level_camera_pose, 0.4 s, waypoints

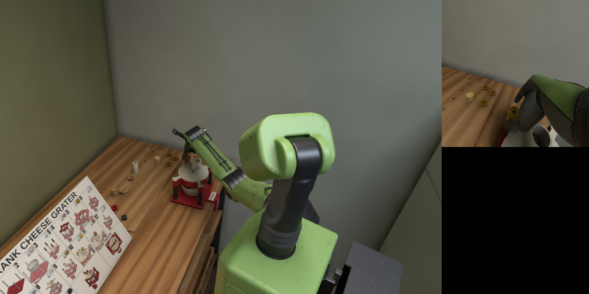R -81 831 1161, -32 94 13, 36 -1 93, 26, tips 15 18 124, 15 75 125, 7 44 74, -10 41 66. Base. Camera 1849, 5 56 83, 100 -9 0
R480708540468594513536499593026t500500500i500500500m500500500r500500500 B500500500

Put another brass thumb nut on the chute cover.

R461707509482598502494497600026
